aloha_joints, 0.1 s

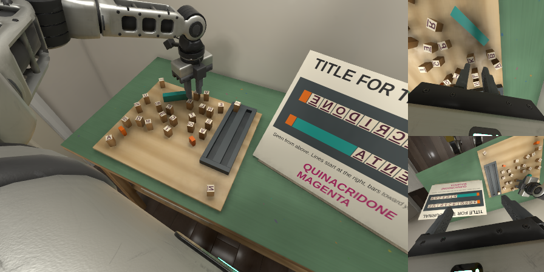R joints 142 0 -112 64 -35 98 -123, 402 28 463, 0 0 -100, 0 100 0, 110. L joints 85 52 -101 82 89 -75 -80, 499 320 83, 1 0 -100, 93 -36 1, 28. Torso joints 434. Base. Head 32 53. Camera 103 39 498, 51 31 -80, 52 -85 0
[1.486, 0.904, -1.764, 1.434, 1.546, -1.300, -1.395, 0.25, 2.474, 0.003, -1.951, 1.122, -0.619, 1.707, -2.139, 1.00, 0.434, 0.000, 0.000, 0.000, 0.550, 0.931]

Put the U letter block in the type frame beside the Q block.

[1.510, 1.046, -1.794, 1.471, 1.567, -1.293, -1.051, 0.25, 2.475, 0.000, -1.950, 1.112, -0.618, 1.714, -2.142, 1.00, 0.431, 0.000, 0.000, 0.000, 0.550, 0.930]
